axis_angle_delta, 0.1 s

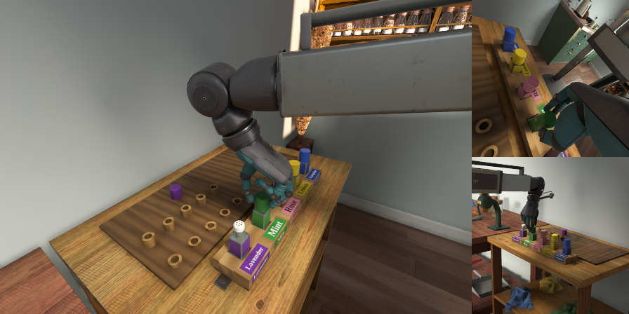R 637 107 95, 13 7 -99, -87 -47 -15, 28, tips 14 24 122, 25 67 123, 6 67 123, -8 28 66, -17 31 57. Camera 498 428 367, 47 -75 -46, -85 -52 -2

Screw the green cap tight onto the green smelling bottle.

position: 0.0 -0.1 0.0; rotation: 0.00 0.00 1.00 25.6; gripper: 4.3; thumb: 0.1 -0.6 0.0; index: -0.1 0.9 0.0; middle: 0.0 0.9 0.0; ring: -0.1 0.1 0.5; little: 0.0 0.0 0.7
